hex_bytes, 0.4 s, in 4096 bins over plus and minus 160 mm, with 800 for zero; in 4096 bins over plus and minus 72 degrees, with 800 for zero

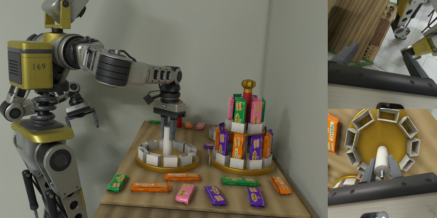R 29 336 1161, 0 100 0, -70 0 72, 29. L -348 434 1552, 37 78 -50, -93 32 -18, 110. Base. Camera 1292, 1 20 98, 100 -4 0

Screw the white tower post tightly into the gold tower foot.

800800800801800958C30800800800800800800000800800800
